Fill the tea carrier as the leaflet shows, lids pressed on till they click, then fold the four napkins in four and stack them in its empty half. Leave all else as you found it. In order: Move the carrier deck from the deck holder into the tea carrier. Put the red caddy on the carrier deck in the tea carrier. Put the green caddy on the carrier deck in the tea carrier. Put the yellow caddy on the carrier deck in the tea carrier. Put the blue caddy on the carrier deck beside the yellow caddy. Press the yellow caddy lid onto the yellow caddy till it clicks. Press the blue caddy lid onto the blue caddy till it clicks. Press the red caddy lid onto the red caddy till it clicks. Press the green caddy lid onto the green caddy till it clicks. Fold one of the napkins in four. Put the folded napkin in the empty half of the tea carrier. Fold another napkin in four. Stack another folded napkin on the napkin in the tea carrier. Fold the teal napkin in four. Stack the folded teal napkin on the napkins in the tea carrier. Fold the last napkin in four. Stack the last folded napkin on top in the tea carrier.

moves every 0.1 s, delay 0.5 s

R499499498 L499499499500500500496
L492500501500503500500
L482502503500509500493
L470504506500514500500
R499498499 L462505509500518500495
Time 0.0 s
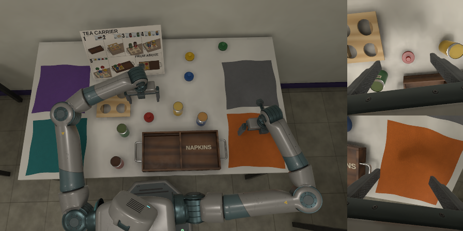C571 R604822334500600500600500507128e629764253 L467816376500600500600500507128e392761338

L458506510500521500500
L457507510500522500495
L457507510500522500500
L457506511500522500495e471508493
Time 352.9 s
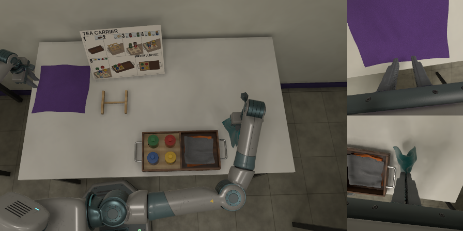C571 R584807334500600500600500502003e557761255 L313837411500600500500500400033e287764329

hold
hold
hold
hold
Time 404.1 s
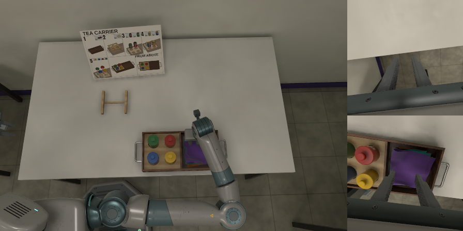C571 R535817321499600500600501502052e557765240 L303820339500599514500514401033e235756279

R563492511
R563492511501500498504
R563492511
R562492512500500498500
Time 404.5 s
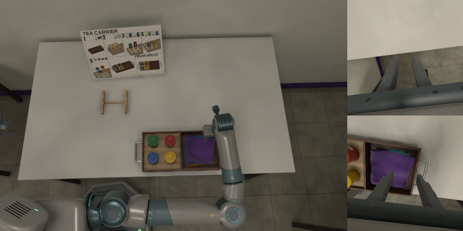C571 R555815325499600499600501502060e557765242 L303820339500599514500514401033e235756279

R558493511
R550494509
R534495506
R518496503500500498503
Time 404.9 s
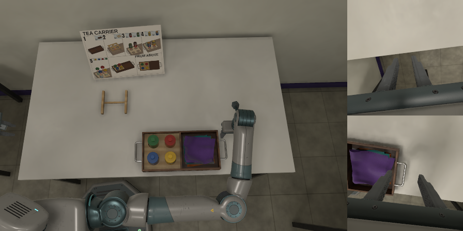C571 R575813328499600500600501502068e557763247 L303820339500599514500514401033e235756279

hold
hold
hold
hold
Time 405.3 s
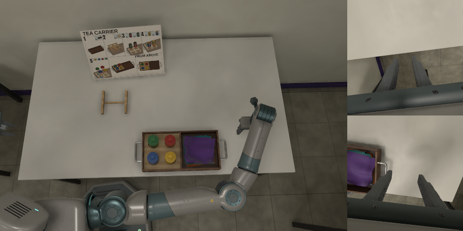C571 R594811332499600500600501502068e557759258 L303820339500599514500514401033e235756279

R499499499
hold
hold
hold
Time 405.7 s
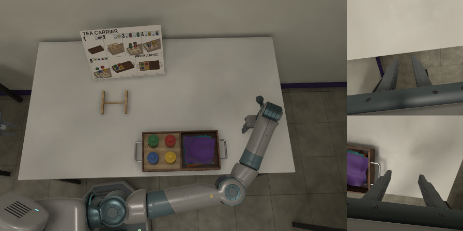C571 R599810333500600500600500502071e556758261 L303820339500599514500514401033e235756279

hold
hold
hold
hold
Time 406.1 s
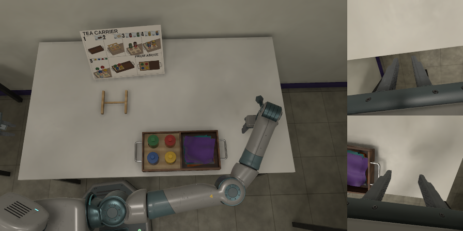C571 R599810333500600500600500502071e556758261 L303820339500599514500514401033e235756279

hold
hold
hold
hold
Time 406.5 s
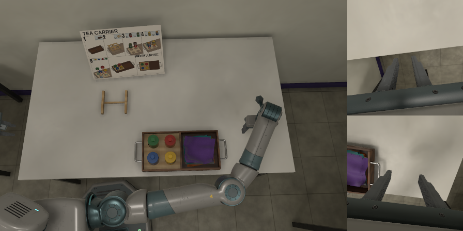C571 R599810333500600500600500502071e556758261 L303820339500599514500514401033e235756279

done
